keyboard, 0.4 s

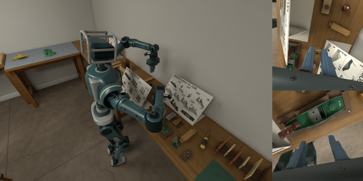R 161 784 683, -1 100 0, 38 0 -92, 50. L 148 635 1030, 0 100 0, 83 0 55, 16. Base. Camera 1826, 0 65 76, 100 0 0

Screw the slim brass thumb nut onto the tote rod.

L> x7 B -4 -58 1.9
